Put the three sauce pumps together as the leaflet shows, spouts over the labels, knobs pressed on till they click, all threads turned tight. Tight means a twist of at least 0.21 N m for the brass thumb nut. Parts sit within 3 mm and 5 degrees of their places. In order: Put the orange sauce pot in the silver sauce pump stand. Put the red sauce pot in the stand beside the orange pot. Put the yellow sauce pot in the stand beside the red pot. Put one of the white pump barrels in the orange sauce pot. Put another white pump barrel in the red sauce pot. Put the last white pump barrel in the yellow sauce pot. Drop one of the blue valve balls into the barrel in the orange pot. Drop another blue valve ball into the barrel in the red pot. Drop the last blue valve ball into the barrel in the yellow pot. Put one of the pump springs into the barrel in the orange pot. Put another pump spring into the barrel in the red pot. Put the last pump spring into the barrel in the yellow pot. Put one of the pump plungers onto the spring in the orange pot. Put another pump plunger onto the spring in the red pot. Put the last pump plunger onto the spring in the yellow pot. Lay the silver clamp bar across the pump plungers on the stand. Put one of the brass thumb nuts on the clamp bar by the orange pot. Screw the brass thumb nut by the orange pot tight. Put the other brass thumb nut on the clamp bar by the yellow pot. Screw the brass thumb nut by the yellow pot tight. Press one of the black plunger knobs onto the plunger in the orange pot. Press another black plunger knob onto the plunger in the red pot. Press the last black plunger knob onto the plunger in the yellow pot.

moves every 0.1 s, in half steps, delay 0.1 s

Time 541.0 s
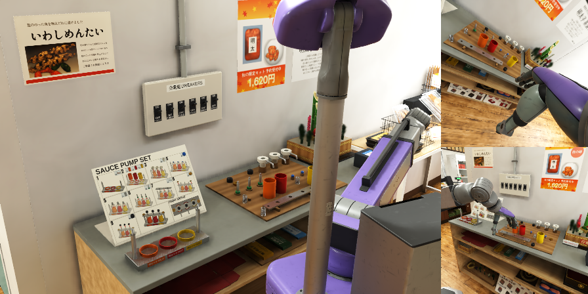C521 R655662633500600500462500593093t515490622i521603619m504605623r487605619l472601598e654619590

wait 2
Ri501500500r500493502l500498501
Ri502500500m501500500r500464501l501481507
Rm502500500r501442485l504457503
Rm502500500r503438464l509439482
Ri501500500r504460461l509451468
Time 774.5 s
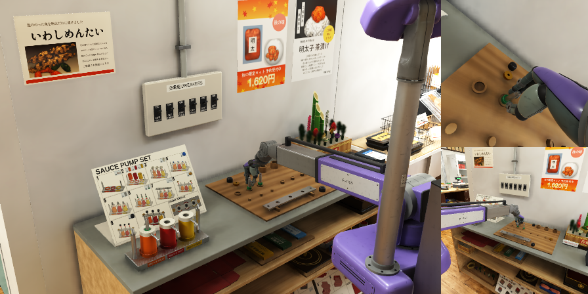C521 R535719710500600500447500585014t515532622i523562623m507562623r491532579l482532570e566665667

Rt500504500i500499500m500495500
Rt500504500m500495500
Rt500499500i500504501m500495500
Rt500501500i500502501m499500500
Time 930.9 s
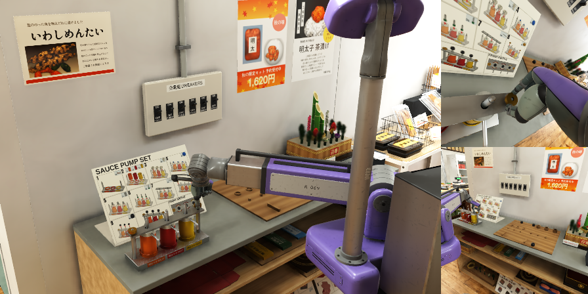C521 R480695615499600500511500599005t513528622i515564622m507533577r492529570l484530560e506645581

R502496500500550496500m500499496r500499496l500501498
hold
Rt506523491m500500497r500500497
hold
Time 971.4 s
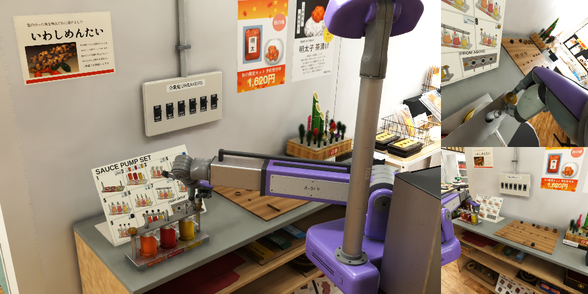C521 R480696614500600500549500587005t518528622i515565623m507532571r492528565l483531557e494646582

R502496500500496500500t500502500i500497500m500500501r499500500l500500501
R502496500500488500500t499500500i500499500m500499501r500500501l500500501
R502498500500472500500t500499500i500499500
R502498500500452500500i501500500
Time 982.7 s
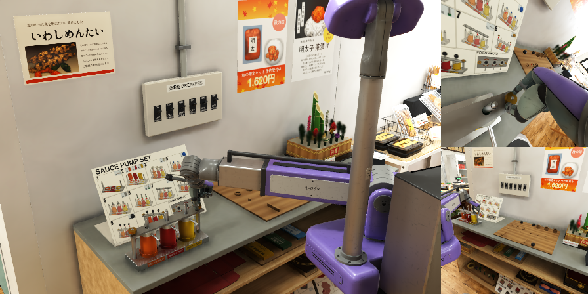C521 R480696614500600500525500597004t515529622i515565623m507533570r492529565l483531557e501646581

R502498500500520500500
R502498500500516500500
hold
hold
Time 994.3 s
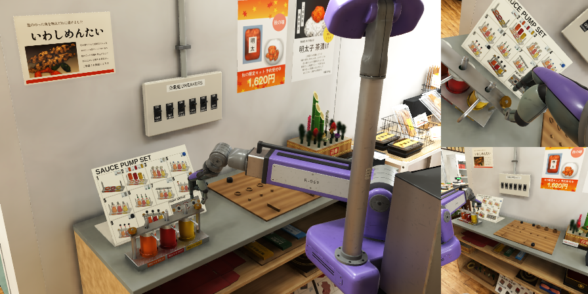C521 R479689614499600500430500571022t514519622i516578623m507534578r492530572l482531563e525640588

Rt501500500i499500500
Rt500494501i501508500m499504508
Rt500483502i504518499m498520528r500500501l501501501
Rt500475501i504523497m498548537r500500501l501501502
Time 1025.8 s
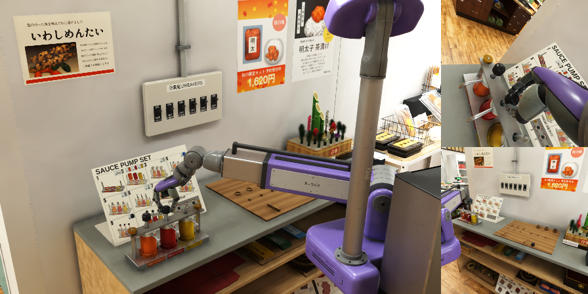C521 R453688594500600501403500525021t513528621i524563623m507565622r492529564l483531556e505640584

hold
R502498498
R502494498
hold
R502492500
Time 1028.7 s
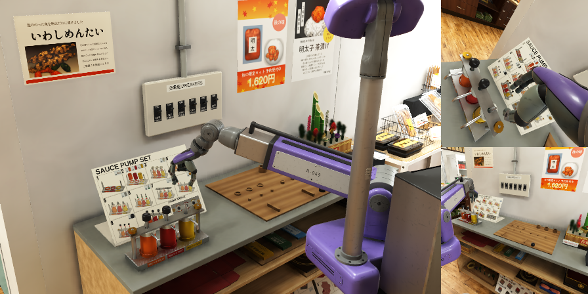C521 R469668610500600500407500536044t515517622i524577623m507577622r491531578l482532570e520623594

R587496585500518498500
R587502585500518498500
R587508585502518500500
R587514585502518500500
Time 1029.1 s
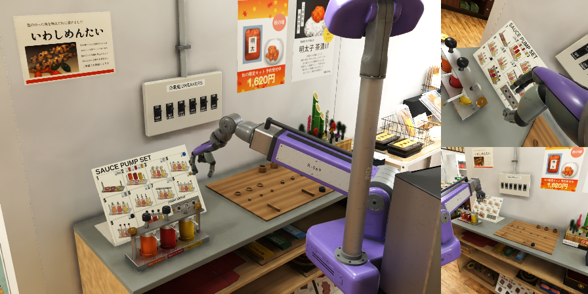C521 R484667624500600500411500546044t515517622i524577623m507577622r491531578l482532570e533623604

R587518585502518498500
R587520583500518498500
R585522581500518498500
R587522579500520500500
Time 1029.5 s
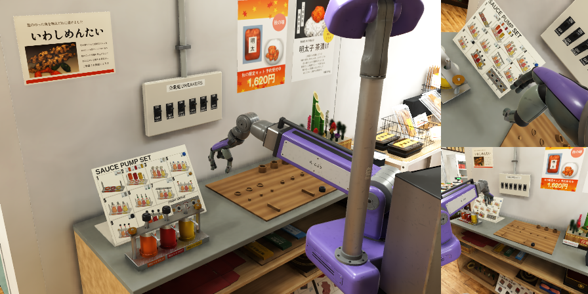C521 R501670641500600500417500556044t515517622i524577623m507577622r491531578l482532570e547626614

R589520579502520500500
R591518580502520498500
R592516578502520498500
R594516578500520498500
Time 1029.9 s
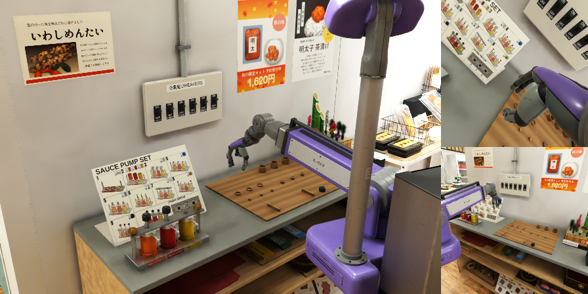C521 R518674657499600500425500567044t515517622i524577623m507577622r491531578l482532570e559629624

R596514574500520500500
R598514572500522500500
R600512568502522498500
R602514564502524498500
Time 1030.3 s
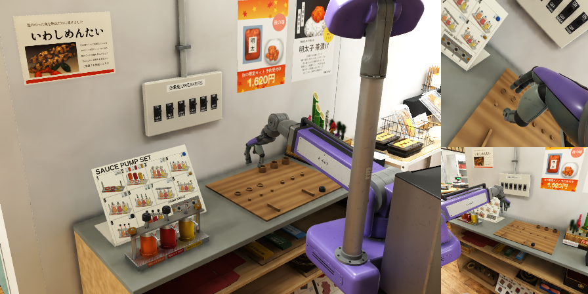C521 R536678671499600499435500576044t515517622i524577623m507577622r491531578l482532570e572632633

R605514560502524498500
R607518556500526500500
R607520552500526498500
R609522549502526498500
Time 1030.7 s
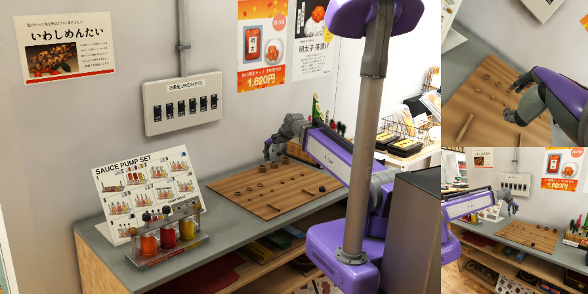C521 R558681685499600499450500586044t515517622i524577623m507577622r491531578l482532570e585634640

R610524545502526498500
R612530541500526500500
R610534539500526498500
R610538537500526498500
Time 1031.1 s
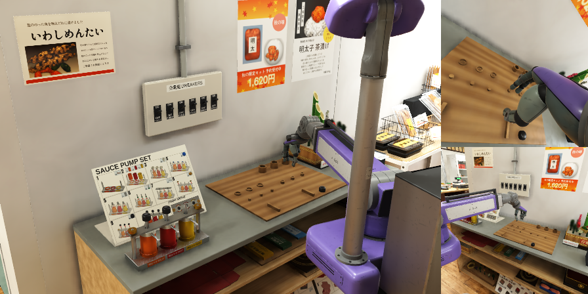C521 R580686694499600499466500594044t515517622i524577623m507577622r491531578l482532570e599638645

R608542534502526498500
R606544532502526498500
R605552528500526498500
R595560526500524498500
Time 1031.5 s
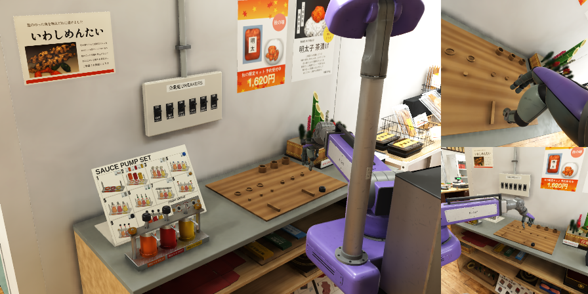C521 R601694701499600500482500598044t515517622i524577623m507577622r491531578l482532570e612645650

R581568523500520498500
R559568516502514498500
R532560508
R510542503
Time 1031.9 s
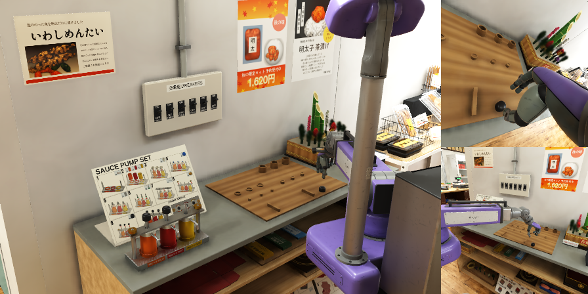C521 R617707706500600500496500600044t515517622i524577623m507577622r491531578l482532570e622655653

R502520500500502500500
hold
hold
hold
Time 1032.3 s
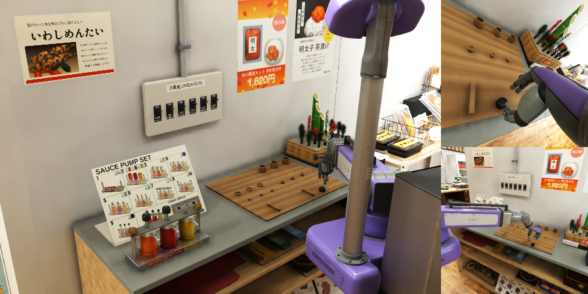C521 R618713706500600500497500600044t515517622i524577623m507577622r491531578l482532570e623660653

hold
hold
R498498500
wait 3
R500514498
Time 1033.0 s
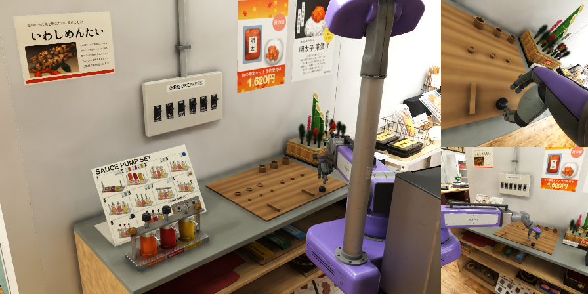C521 R618713706500600500498500600044t515517622i524577623m507577622r491531578l482532570e623660654

R500530500
R502542500
R502546502
R502540502
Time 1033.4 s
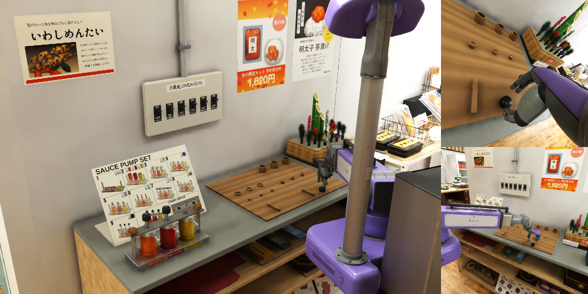C521 R618719706500600500497500600044t515517622i524577623m507577622r491531578l482532570e623664654

R500534500
R500518500
hold
hold
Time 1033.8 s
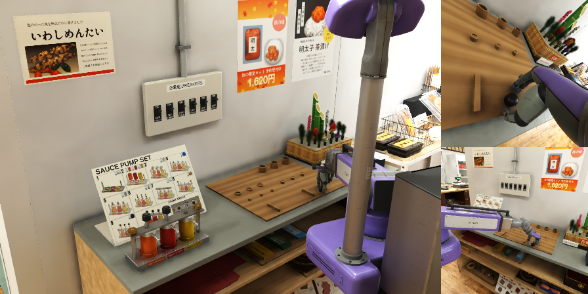C521 R618725707500600500497500600044t515517622i524577623m507577622r491531578l482532570e623669654

hold
Rt500503500i499496500m499498500
Rt500505500i499495500m499496500
Ri500495500
Rt500504500i500495500m500496500
Rt500503500i500495500m500496500
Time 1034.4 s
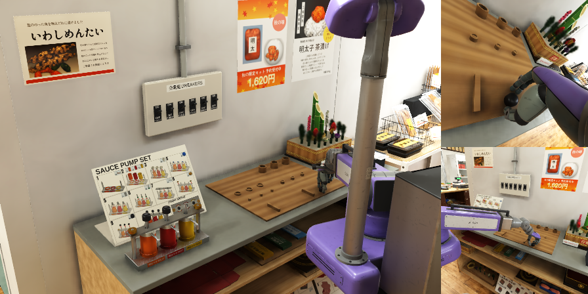C521 R618725707500600500498500600036t515521622i523572623m506574622r491531578l482532570e623669654

Rt500503500i500495500
Rt500504500i500495500m500496500
Ri500495500m500496501
Rt500504500i500495499
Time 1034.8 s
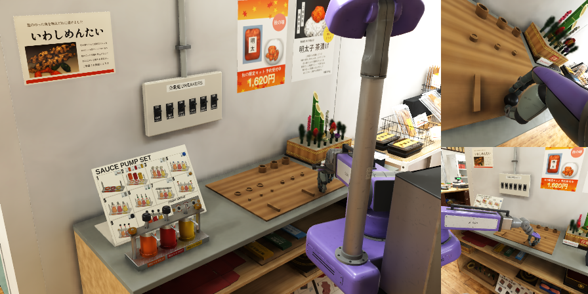C521 R618725707500600500498500600028t515525622i524567623m506570622r491531578l482532570e623669654

Rt500499500i500499500m500496500
Rm500494500
Rt500501500m500499500
Rt502515496i499493498m500495498r500499498l501500499
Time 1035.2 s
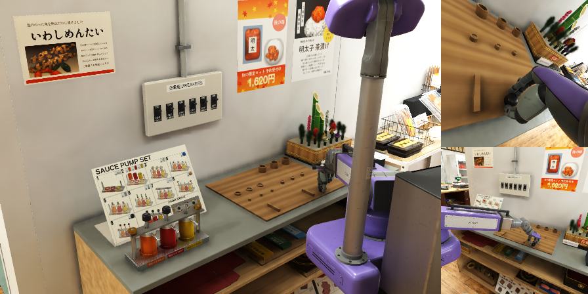C521 R618725707500600500498500600026t515525622i524565623m506566623r491531578l482532570e623669654

Rt503525492i498488497m500491496r500499496l501499496
Rt502522493i499490498l502499496
Rt502523492i498488497m500489495r500499496l502499496
Rt502523492m499488495r500499496l502500496
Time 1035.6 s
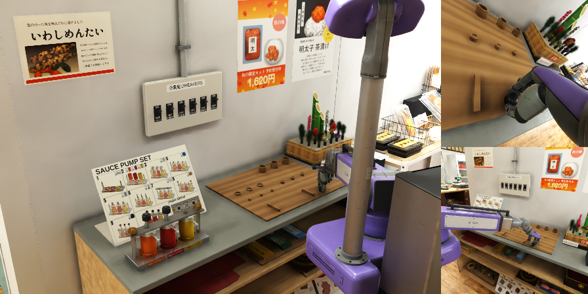C521 R618725707500600500498500600022t515527622i524564623m506565623r491531576l482531567e623669654

Rt502524491r500499496l501499496
Rr500499496l501499496
R500496498t503525490i498487496m500487494r500499496l500499496
R496484498500498500500t503526490r500499496
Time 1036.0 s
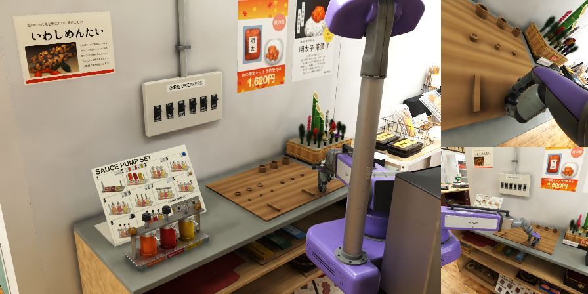C521 R618725707500600500498500600022t514527622i524564623m505565623r492530572l484530562e623669654

R488468495500496500500i498486496r500499496l500500498
R469454488500492500500t503527489r500499496l500501498
R447446483500486500500m500486494r500500496
R425440476500480500500t504528489i498485496r500500496l500501499
